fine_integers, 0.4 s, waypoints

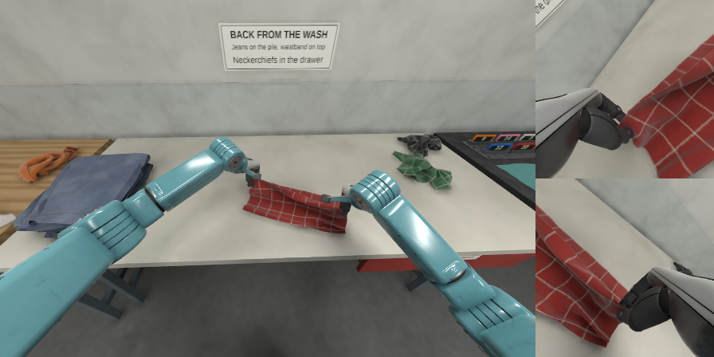R 517 -233 891, -1 0 -100, 94 -33 -1, 0, tips 12 44 122, 17 55 125, 4 53 124. L 639 56 892, -1 0 -100, -94 34 1, 0, tips 16 -48 122, 23 -54 126, 3 -45 123. Base. Head 0 42. Camera 156 0 1358, 74 0 -67, 0 -100 0
51718,-23341,89141,-25554,-18117,88,0,1187,4410,12202,1730,5454,12486,377,5316,12434,63901,5564,89220,18035,-25689,-119,0,1568,-4755,12184,2270,-5384,12614,343,-4541,12315,0,0,0,-2,7356

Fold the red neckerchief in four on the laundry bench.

47890,-21986,91307,-24989,-18261,538,0,1791,6710,11090,1982,3688,11650,454,4652,12042,59399,7231,91980,17904,-25511,-607,10,1874,-6887,11040,1949,-3289,11555,453,-4105,12037,9,-10,0,-1,7384
